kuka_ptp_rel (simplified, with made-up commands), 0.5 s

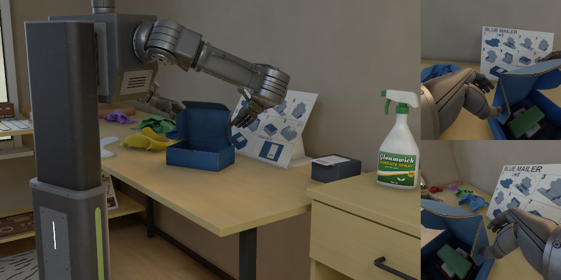R joints 57 46 -74 83 108 -33 10, 573 -110 160, -21 68 -71, 95 30 0, 40, tips 11 13 104, 18 65 106, 3 66 105, -11 66 102, -23 67 92. L joints 95 47 -132 102 149 8 0, 543 115 160, -3 -71 -71, -100 5 0, 40, tips 12 -13 104, 18 -65 105, 3 -66 105, -10 -67 102, -23 -68 92. Torso joints 795. Base. Camera -928 -1033 478, 81 55 -21, 56 -83 0

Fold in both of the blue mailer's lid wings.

R: PTP_REL {A1 0.68, A2 -0.19, A3 -2.05, A4 2.73, A5 -4.08, A6 2.34, A7 5.19}
R: GRIP(40.2)
L: PTP_REL {A1 1.21, A2 -2.84, A3 -2.01, A4 1.27, A5 1.61, A6 3.22, A7 0.66}
L: GRIP(40.3)
L: SET_thumb({thumb_x 0.2, thumb_y -0.9, thumb_z 1.0})
